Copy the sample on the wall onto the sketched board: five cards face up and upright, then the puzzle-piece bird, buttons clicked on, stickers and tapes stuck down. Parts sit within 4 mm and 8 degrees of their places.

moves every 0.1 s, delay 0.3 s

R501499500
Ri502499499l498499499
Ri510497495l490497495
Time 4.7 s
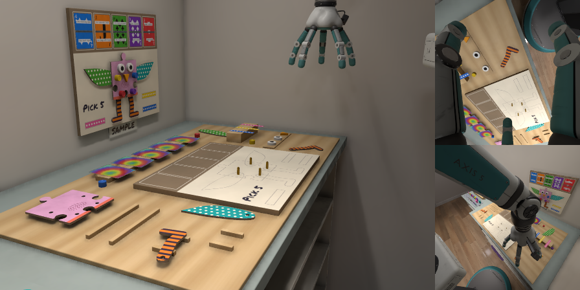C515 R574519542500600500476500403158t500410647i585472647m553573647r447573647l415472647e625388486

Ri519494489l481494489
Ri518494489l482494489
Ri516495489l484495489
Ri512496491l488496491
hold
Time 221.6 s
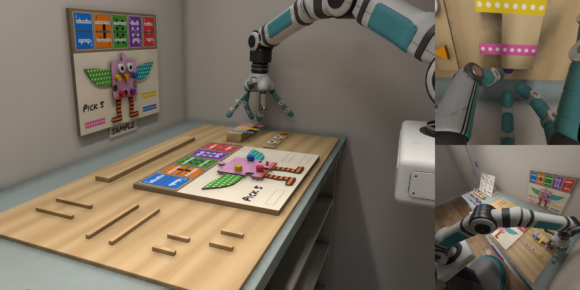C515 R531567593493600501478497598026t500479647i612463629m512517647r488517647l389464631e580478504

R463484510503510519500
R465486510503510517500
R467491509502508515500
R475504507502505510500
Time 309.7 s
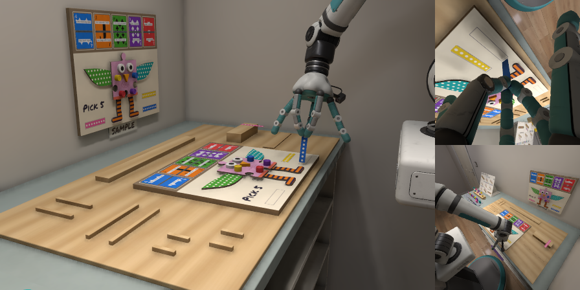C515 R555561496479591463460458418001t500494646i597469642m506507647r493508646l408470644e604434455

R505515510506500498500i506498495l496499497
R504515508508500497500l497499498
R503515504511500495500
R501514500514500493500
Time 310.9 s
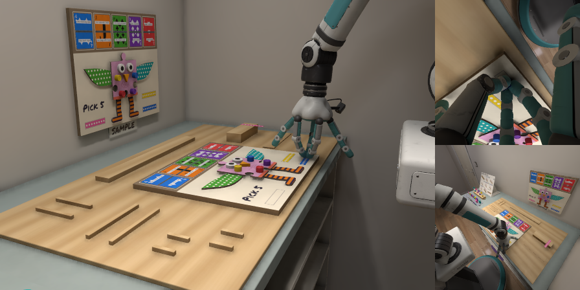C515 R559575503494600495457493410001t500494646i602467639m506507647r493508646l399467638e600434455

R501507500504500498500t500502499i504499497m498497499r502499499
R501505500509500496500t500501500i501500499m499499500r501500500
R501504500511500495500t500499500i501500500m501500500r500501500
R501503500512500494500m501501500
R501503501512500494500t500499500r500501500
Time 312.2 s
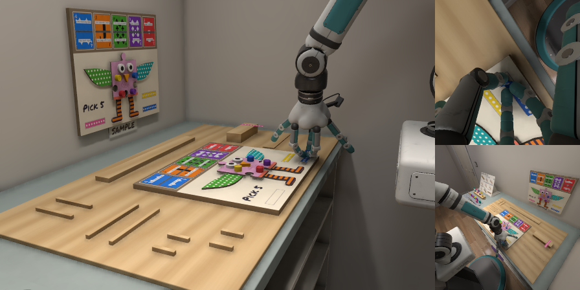C515 R559575504508597524458525413016t500483645i605465636m508511643r490513644l394466635e600433448

R502497502499500500500t500497501m500501502r501500502
R503492503496500501500t500498501r501498501
R502488502489500502500t500502499i501500500r501499499
R500486500484500504500t500506498i499501502m497497498r502497498l503501503
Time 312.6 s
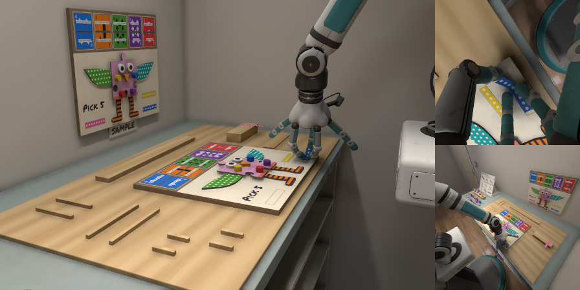C515 R559574504508597524458525413027t500476646i611464630m512515646r487518646l388464629e601433448

R497488495480499507500t500509497i495502505m496495497r503495497l506502505
R494492488477499509500t500500501i499500500m500500501r500499501l499500500
R493495487481500509500t500500502i501499498
R496498493490500505500t500498501i503499497m501501501r499502501l497499497
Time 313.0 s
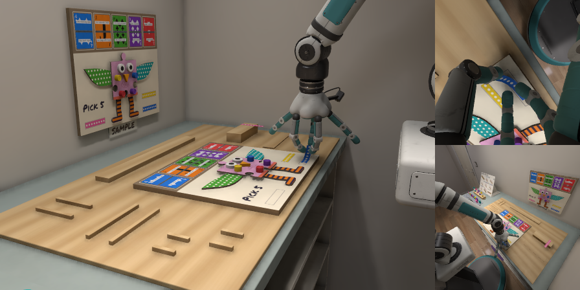C515 R559569504503600506458507410023t500479645i612464630m511514646r489516645l388464630e603432448

R500499498t500504498i499501501m498497498r502498498l502500502
Rt500501500i501500499m500501500r500500501l499500499
Ri501500500m500499500r501500500l500499500
Rt500502499i498500502m498498499r502498499l502500501
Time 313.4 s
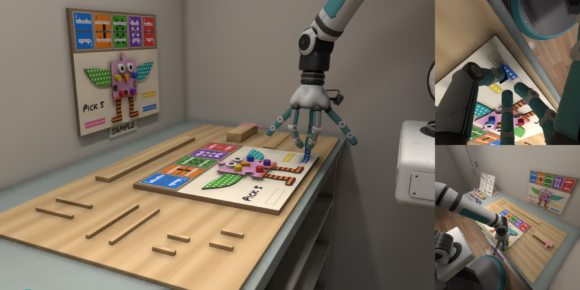C515 R556568499493599484459483411022t500480646i612463629m510514646r489515646l388464630e603433451

Rt500500501i501500500m499499501r501499500l499499499
Rt500503501m498498501r502497501
Rm499498501
Rt500504500m497496500r502497500l498500498
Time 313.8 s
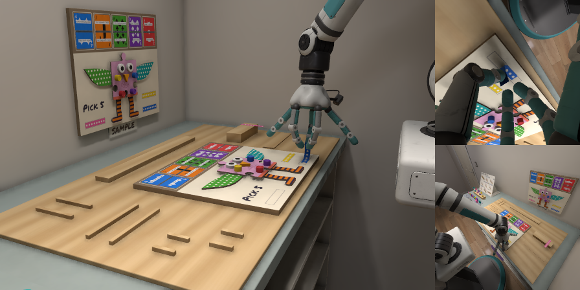C515 R557568499493599484459483411018t500482645i611464630m509513645r490514645l390464632e603433451

Rt500505500m497496500r503496500
Rm497496500r503496500
Rt500504500m497495500r503496500
Rt500505500m495494501r504495499
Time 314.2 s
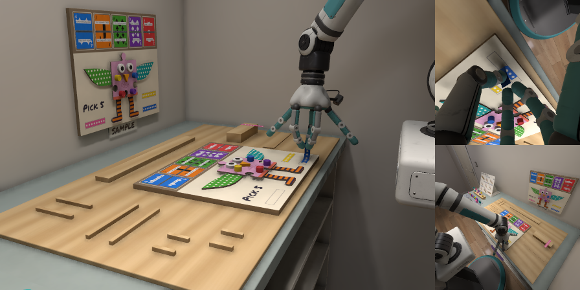C515 R557568499493599484459483411012t500485646i613464629m507510647r492511647l389464630e603433451

Rm495495501r505494501
Rt500505500
hold
Rt500503498i499500501m494495496r505495495
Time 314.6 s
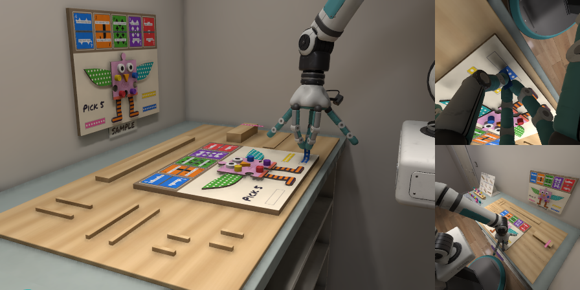C515 R557568499493599484459483411003t500491647i613464629m506506649r493507648l390464632e603433451

Rt500506495i496501503m492492494r507493493l501500500
Rt500509494i494502505m491491493r508492492l504501503
Rt500508495i494502505l505502504
Rt500508495i494502505m491491494r509492494l504501503
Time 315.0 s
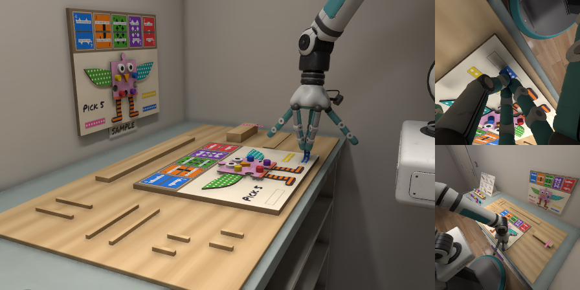C515 R557568499493599484459483411000t500492647i613464629m506505650r494506650l390464632e603433451

Ri494502505l502501501
Ri494502505l501500500
Ri494502504
Ri494502504
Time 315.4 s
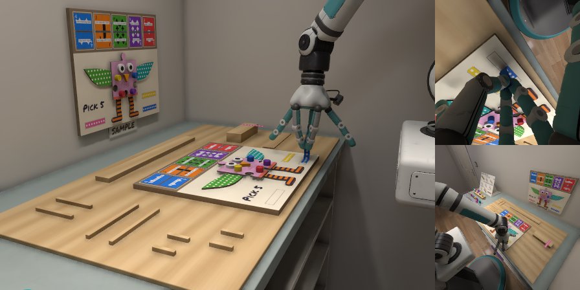C515 R557568499493599484459483411000t500492646i605466636m505504650r494505648l400467640e603433451

Rl497499498
Ri496501503
Ri496501502
Ri499500501
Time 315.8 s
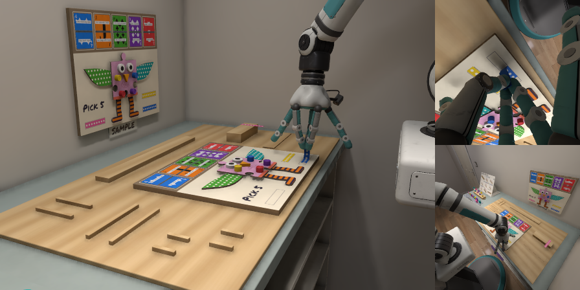C515 R557568499493599484459483411000t500492646i598468641m505504650r494504649l404469643e603433452

Ri501499499
Ri501500499
Ri503499498
hold
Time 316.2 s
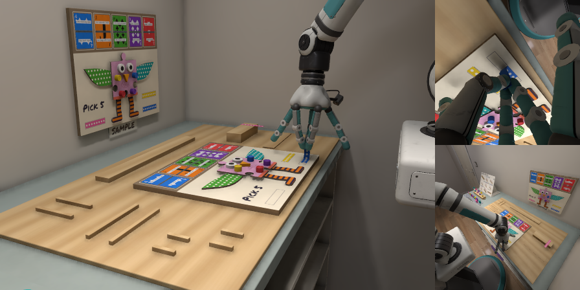C515 R557568499493599484459483411000t500492646i596469643m505504650r494504649l403468642e603433452

hold
hold
hold
R499493497495500503500
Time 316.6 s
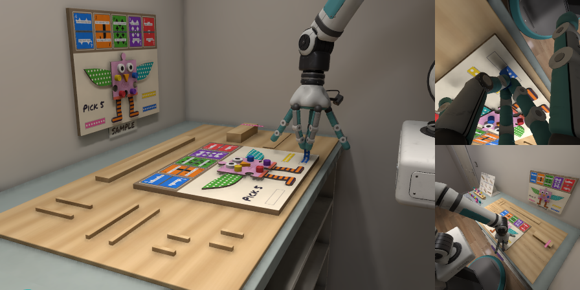C515 R557568499493599484459483411000t500492646i598468642m505504650r494504649l403468642e603433451

R498486494491500505500
R498483494490501505500
R497482493489501505500
R497484493489501505500
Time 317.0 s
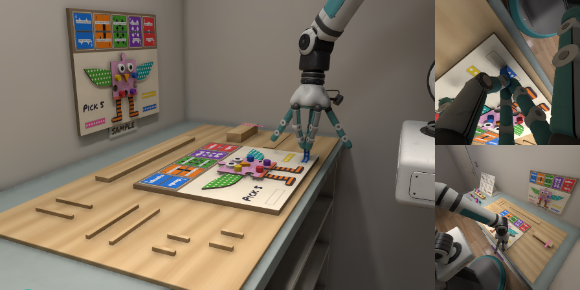C515 R556566498491597479459477412000t500492646i600468640m505503650r494504648l403468642e604433451

R498486494491501505500
R499492497494500503500
R500497499
hold
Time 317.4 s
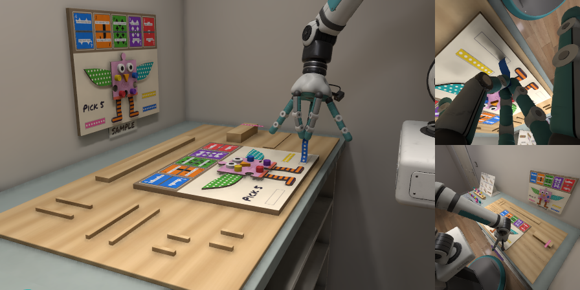C515 R554558495483592465460461417000t500492646i600468640m505503650r494504648l403468642e605433452

hold
R503506502501502501500t500507496m492494495r508494495
R504512505501503501500t500506497m493495496r507495496
R506513509501502501500t500505497i501500499l497499498
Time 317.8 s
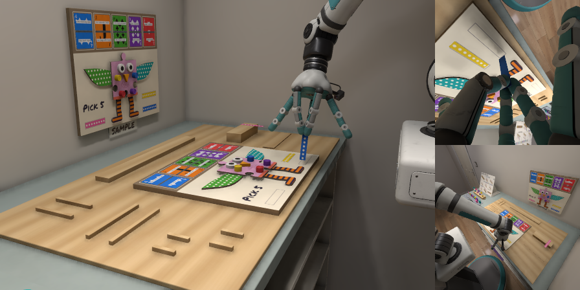C515 R554557494482590462461457418000t500492646i600468640m505503650r494504648l403468642e605433452

R507512513501501500500t500504498i502499498m494495497r506496497l496499497
R507512513502501499500i503499498m494496497l495498496
R506514512503500498500i505498496l495499496
R505515509506500497500t500504498i506498496l494498496
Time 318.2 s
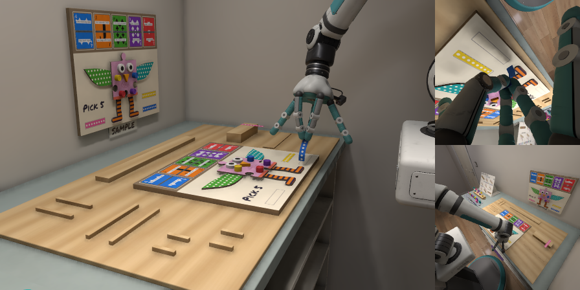C515 R556562497479591463459458419000t500492646i599468641m506504650r494504649l402468641e603434457

R504516507509500496500i505498496
R502515503511500495500t500503498l494498495
R501514500512500494500i504499497r506497497
R500511499514500493500i504499497l496499497
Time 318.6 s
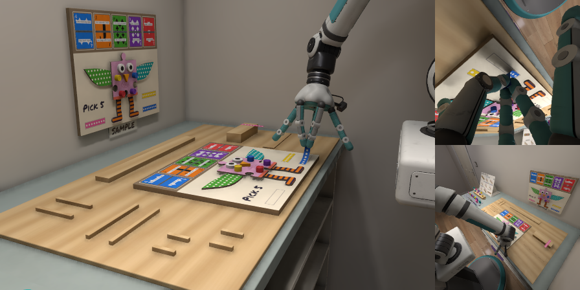C515 R558569502483594469457465417000t500491646i601467639m506504650r494505649l400468640e601435460

R500509498514500493500
R500508498510500495500m495497497
R500510499505500498500t500506497
R501511500i502500499
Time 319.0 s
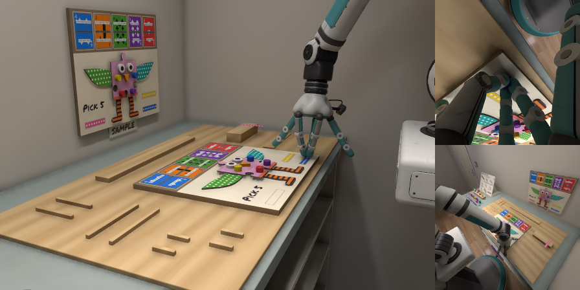C515 R559574503492599488455485412000t500490647i604466637m505503650r493504649l398467638e600434456

R501511501
hold
hold
R501510501505500497500t500503499m498499499r503499499
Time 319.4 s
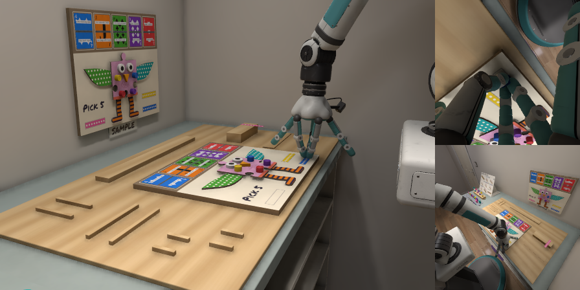C515 R559574503495600494455493411000t500489647i605466636m505503649r493504649l394466636e600434454

R502508502509500495500t500499500i499500500m501500500r500499500
R502508502512500495500m501500499r500501499
R502507503513500494500m502501498r499501499
R502506503512500494500t500499500i500500501r499502499
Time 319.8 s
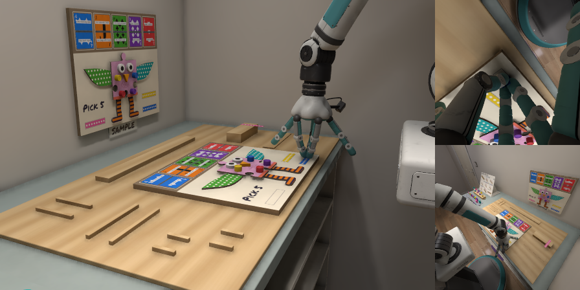C515 R559574503498600499454498411001t500489648i606466635m505504649r493504649l394466636e600434452

R502505503511500494500t500498500i501500500m502503499r499503500
R502503502509500495500t500495500m504507500r496507501
R502502502507500496500t500491499i503499497m507513500r494513500l496499497
R502501502t500489498i505498496m508516500r493516500l495498496
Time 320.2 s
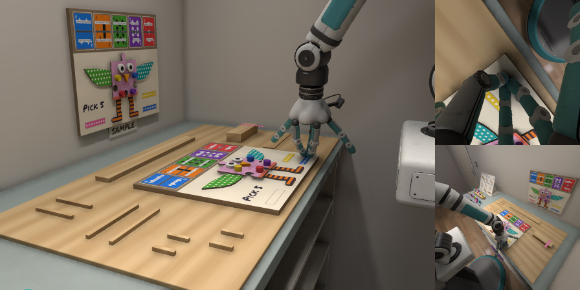C515 R559575504506599516455517412002t500487648i605466636m506503647r493504647l394466636e600433449

Rt500490498i506498495m508517501r493517501
Rt500491500m508516504r493517504l496498496
Rt500500501i502499498m504508504r497509504l497499497
Rt500505501m503506504r498505504
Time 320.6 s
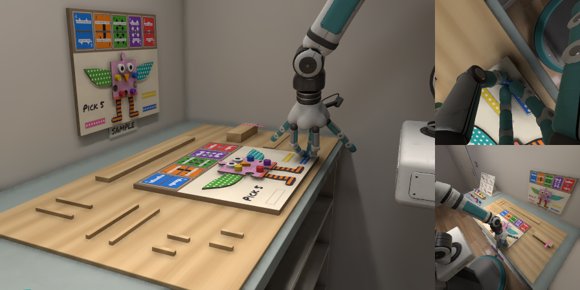C515 R559575504510597524456526414016t500481645i609465633m509511643r490510643l391465633e599433449

Rt500506501i502499498m502505505r499503504l498500498
Rr499503504
Rm502505505
Ri501500499
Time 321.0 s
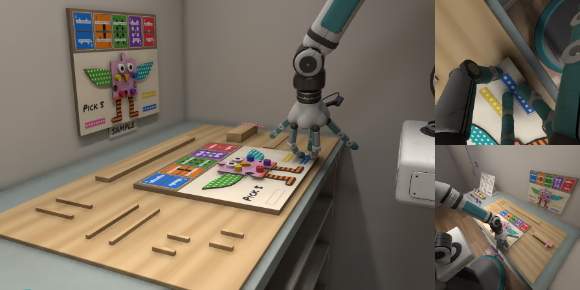C515 R559575504510597524456526414026t500479646i611464631m512517644r488517645l388464630e599433449

R502501501m502505504r498503503
R503497503498500501500
R503492503494500502500r499503503
R501488501488498504500r500500501
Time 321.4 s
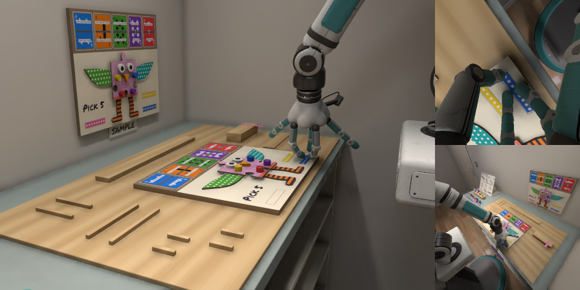C515 R559574504510597524456526414023t500481647i613463629m511516646r488516646l387464629e599433448

R499485499483497507500m499498499r502497498
R497489492479498509500m498496498
R494493486477499510500m498496498r501497498
R494496489484499508500
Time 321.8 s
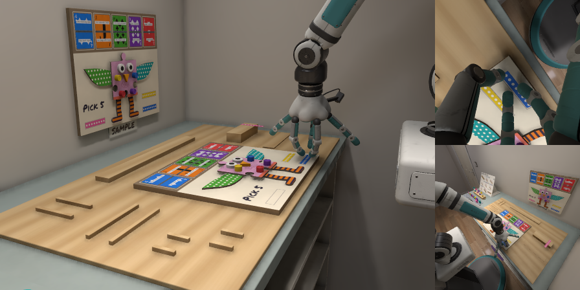C515 R559570504505599511457512410028t500481647i613463629m513520649r487519649l387464629e603432448

R497498496m499498499
hold
hold
R498502493498500501500
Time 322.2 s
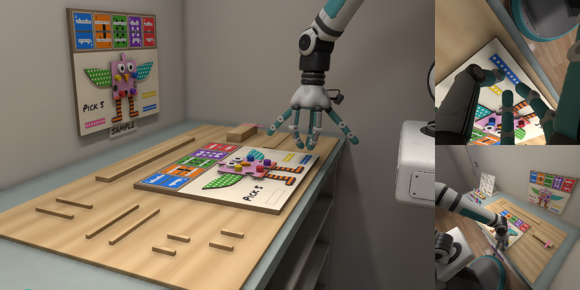C515 R557568499493599485459483410023t500481647i613463629m512516647r489516647l387464629e603433451

R494503485496500502500
R491505478494500502500
R490506476493500503500
R492507482
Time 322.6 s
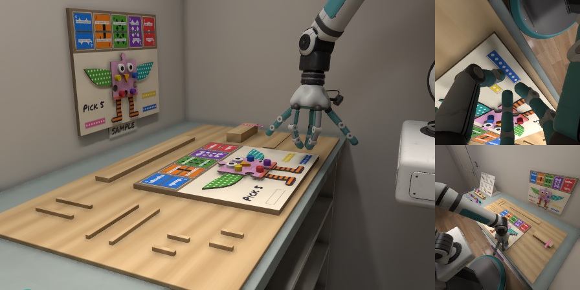C515 R556568497492598483459481411022t500481647i613463629m511515647r488516647l387464629e603433451

R496510489498500501500
R499516495
R501520500
R501514500
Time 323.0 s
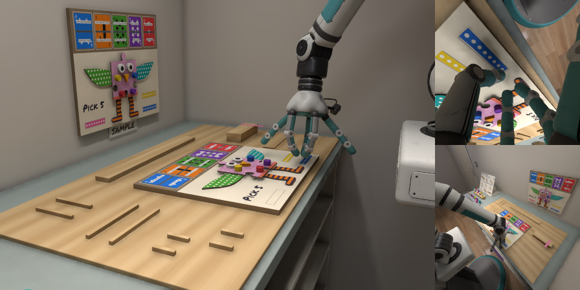C515 R552571488489596476460473412022t500481647i613463629m511515647r488516647l387464629e600434453

R501507499t500492505
R502494502t500488507
R504486506t500486508
R505498509t500488506
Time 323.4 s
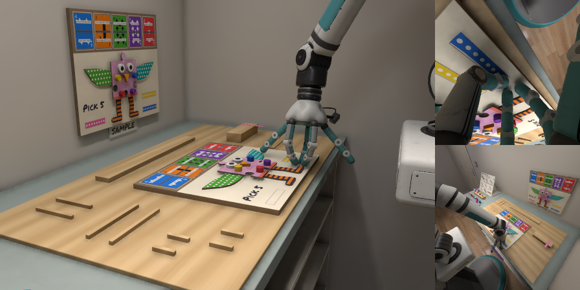C515 R552576489489596476460473412016t500490641i613463629m511515647r489515647l387464629e598435456

R504515507t500499501
R502516503t500500499
R501509499t500494503
R502496501t500490506
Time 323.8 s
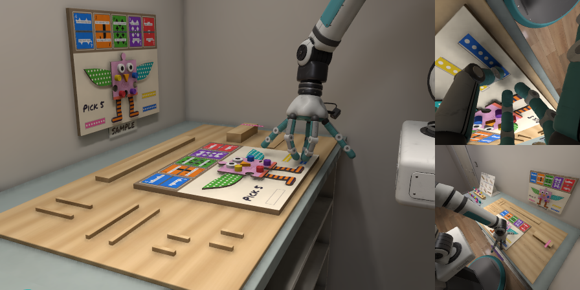C515 R553574491489596475460473413021t500483646i613463629m511515647r489515647l387464629e598435457

R504487506t500488507
R504498508t500489506
R503515506t500498501
R502516503t500500499
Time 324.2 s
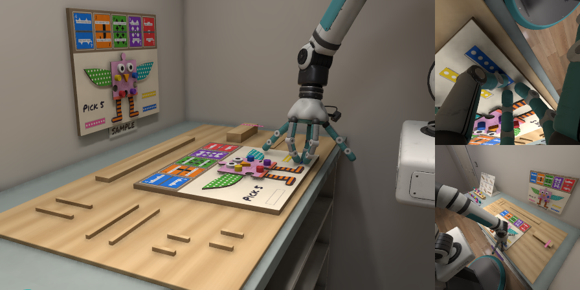C515 R554574493489596475460473413021t500483646i613463629m511515647r489515647l387464629e600435456

R501510499t500494503
R501496501t500490506
R503487505t500487508
R504498507t500489506
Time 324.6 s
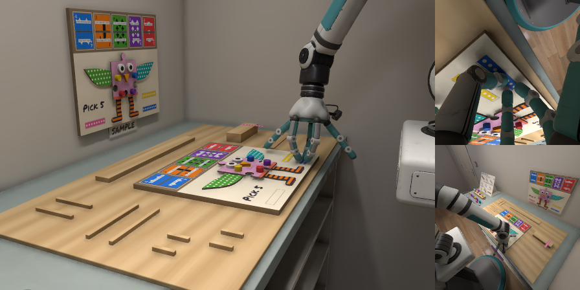C515 R555576496489596476460473412017t500489641i613463629m511515647r489515647l387464629e598436459

R504514506t500498501
R502516502t500499500
R501510499
R502496501t500490506
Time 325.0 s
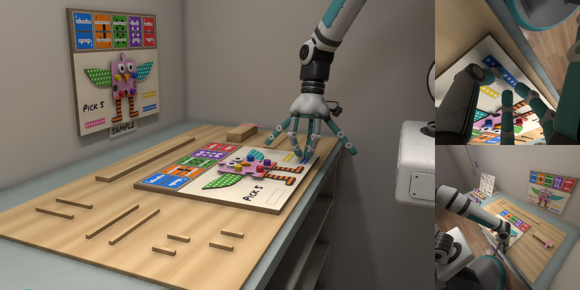C515 R556574499489596476460473412021t500483646i613463629m511515647r489515647l387464629e599436460

R504487505t500487508
R504498507t500489506
R503515506t500498501
R502516502t500500499
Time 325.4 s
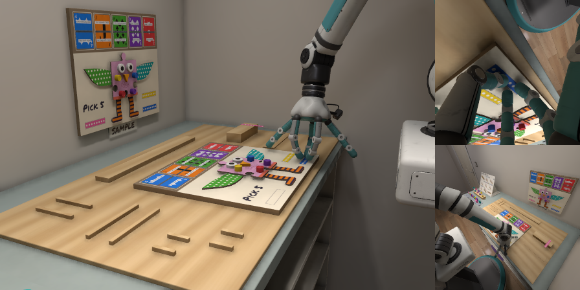C515 R557574500489596475460473413021t500483646i613463629m511515647r489515647l387464629e600436460

R500510498t500494503
R499496495t500490506
R499485495t500488507
R500487498t500490505
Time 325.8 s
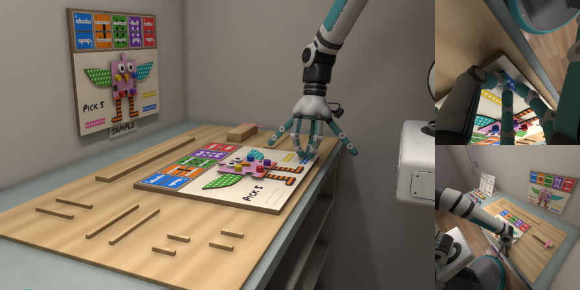C515 R559576504489596476460474412017t500489642i613463629m511515647r489515647l387464629e599437463

Rt500499500
Rt500503499
R500499500t500504498
hold
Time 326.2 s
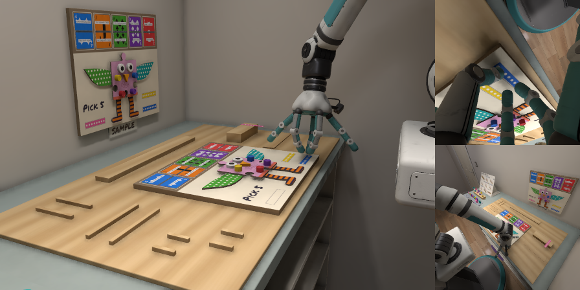C515 R558571502489596475460473413025t500477649i613463629m511515647r489515647l387464629e600436459

hold
R500492501500501500500t500497500m502502500r499502500
R499485505500503500500t500497500
R496486517501511501500
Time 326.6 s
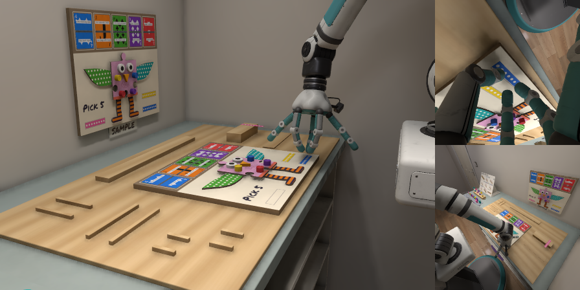C515 R558571502489596475460473413022t500481647i613463629m511515647r489515647l387464629e600436459

R492491531502519501500r499501500
R489496544502527501500
R486498552502532501500
R486498554502534501500
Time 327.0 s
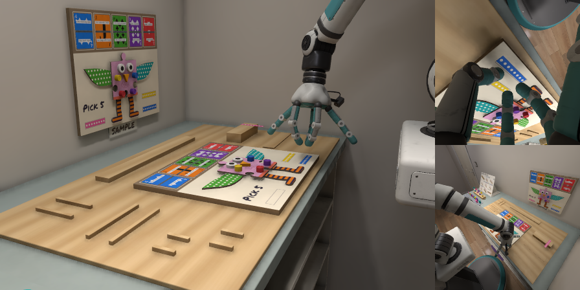C515 R556566508485596478450473418027t500478647i613463629m513517647r488517647l387464629e601435459

R485498554503534501500
R485498554502534503500
R485498554500533505500
R486498554499533506500
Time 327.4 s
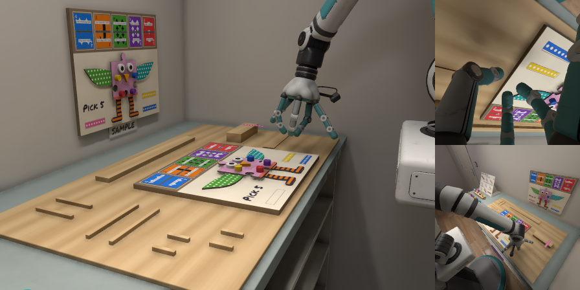C515 R550565531476597490417474450028t500478647i613463629m513517647r487517647l387464629e599439469

R486498553499533508500
R486498552499532508500
R487497549499530508500
R489498538500524506500
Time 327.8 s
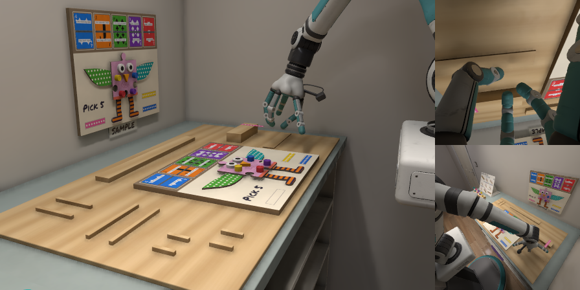C515 R543565556468595503405468497028t500478647i613463629m513517647r487517647l387464629e596446480

R493498524500516504500
R497498511500508502500
hold
hold
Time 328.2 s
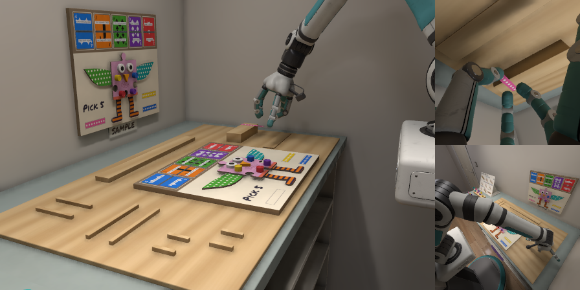C515 R537564576462591516416459535028t500478647i613463629m513517647r487517647l387464629e594452487

hold
hold
hold
hold
